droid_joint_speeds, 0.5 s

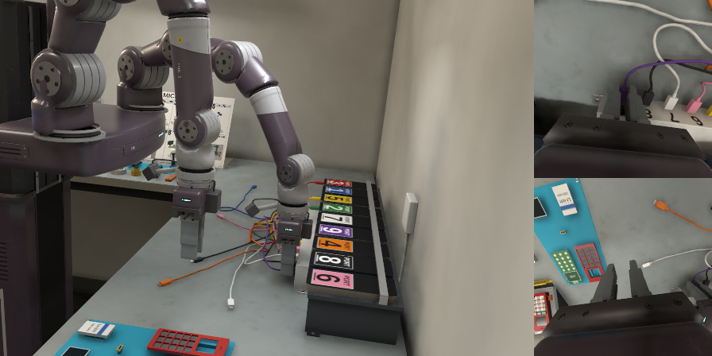R joints 13 17 42 113 -1 8 -11, 327 -253 138, 0 0 -100, 1 100 0, 25. L joints -29 68 16 63 0 32 28, 492 -47 29, 2 -1 -100, 1 100 -1, 15. Torso joints 757. Base. Camera 558 -1113 523, -12 96 -26, 99 14 8

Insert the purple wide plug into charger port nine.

[0.00, 0.00, 0.00, 0.01, 0.00, -0.01, 0.00, 0.74, 0.00, -0.01, 0.00, 0.01, 0.00, -0.01, 0.01, 0.68, 0.000, 0.001, 0.000, 0.001]
